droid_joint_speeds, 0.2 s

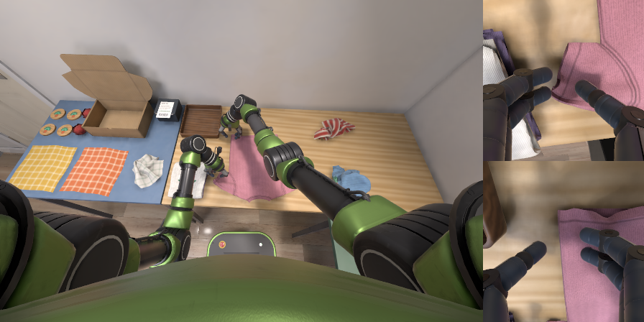R joints -20 42 39 40 -71 99, 660 55 43, 0 0 -100, 0 -100 0, 35, tips 0 -27 145, 12 25 147, -12 25 146. L joints -6 0 102 41 -108 87, 437 117 42, 0 0 -100, -34 -94 0, 23, tips 0 21 146, 12 -20 146, -12 -20 146. Torso joints 667. Base. Head 0 63. Camera 98 1 852, 45 0 -89, 0 -100 0

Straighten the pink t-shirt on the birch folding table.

[0.00, 0.07, -0.23, 0.04, 0.12, -0.11, 0.73, 0.000, 0.000, 0.000, 0.000, 0.000, 0.000, 0.000, 0.000, 0.000, 0.00, -0.02, -0.08, -0.02, 0.07, -0.06, 0.81, 0.000, 0.000, 0.000, 0.000, 0.000, 0.000, 0.000, 0.000, 0.000, 0.000, 0.000, 0.000, 0.00, 0.00, 0.00]
